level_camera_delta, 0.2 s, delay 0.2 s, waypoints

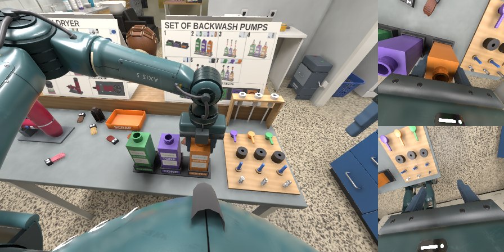R 375 211 189, 1 100 -1, 99 -1 -14, 77. L 34 359 255, 0 100 1, 100 0 -9, 55. Base. Head 5 46. Camera 465, 0 72 69, 100 0 0

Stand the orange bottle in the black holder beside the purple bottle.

R491505515500500500466 L500500500500499500521 B500500500
